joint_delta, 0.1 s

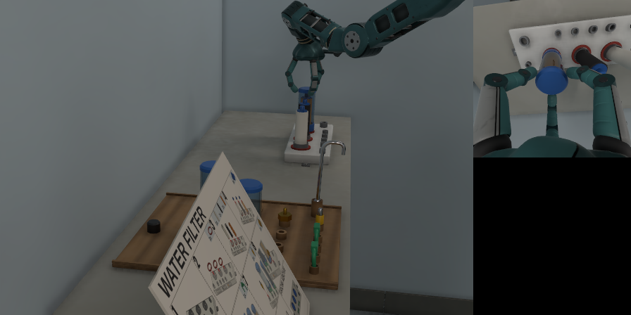R joints 27 51 57 -41 -100 -105, 542 -313 170, 0 0 -100, 37 93 0, 56, tips 0 -37 152, 31 18 152, -31 18 152. Torso joints 728. Base. Camera -17 1489 554, 38 -87 -31, -91 -41 1

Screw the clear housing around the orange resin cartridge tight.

R512431641584606240501t500500500i500500500m499501500 B500500500
